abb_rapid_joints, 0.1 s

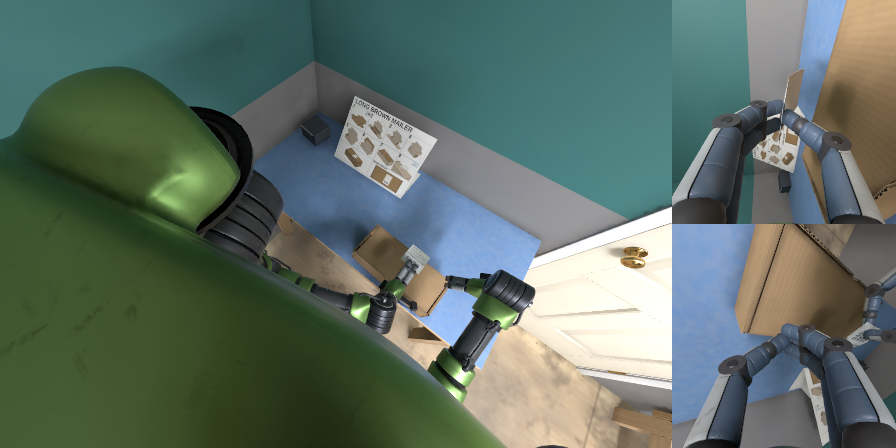R joints -2 -8 119 -9 -93 -112, 436 -161 1021, 3 47 -88, -45 79 41, 0, tips 0 -3 145, 12 6 146, -12 6 146. L joints -67 -18 110 -37 -76 70, 394 -25 1032, 98 -1 -17, -17 0 -98, 0, tips 0 5 145, 12 -8 146, -12 -8 146. Torso joints 794. Base. Camera 79 40 1778, 33 28 -90, 64 -77 0
T_ROB_R: MoveAbsJ [-2.1,-8.2,119.3,-9.4,-92.9,-111.5], vmax, fine, tool0;
T_ROB_R: g_MoveTo 0.0;
T_ROB_R: Set_thumb [0.0,-2.7,144.5];
T_ROB_R: Set_index [11.5,5.7,146.1];
T_ROB_R: Set_middle [-11.5,5.8,145.9];
T_ROB_L: MoveAbsJ [-66.5,-17.7,109.6,-37.1,-76.2,69.9], vmax, fine, tool0;
T_ROB_L: g_MoveTo 0.0;
T_ROB_L: Set_thumb [0.0,4.6,145.0];
T_ROB_L: Set_index [11.5,-7.8,145.8];
T_ROB_L: Set_middle [-11.5,-8.2,146.1];
Set_torso [793.9];
Set_base [0.0,0.0,0.0];

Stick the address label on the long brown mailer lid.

T_ROB_R: MoveAbsJ [-3.2,-8.0,119.0,-9.8,-93.0,-110.5], vmax, fine, tool0;
T_ROB_R: Set_thumb [0.0,-2.6,144.1];
T_ROB_R: Set_index [11.5,4.5,145.5];
T_ROB_R: Set_middle [-11.5,5.2,146.2];
T_ROB_L: MoveAbsJ [-66.8,-17.9,108.8,-37.2,-75.6,70.6], vmax, fine, tool0;
T_ROB_L: Set_thumb [0.0,-4.4,141.1];
T_ROB_L: Set_index [11.5,1.8,141.3];
T_ROB_L: Set_middle [-11.5,1.6,141.9];
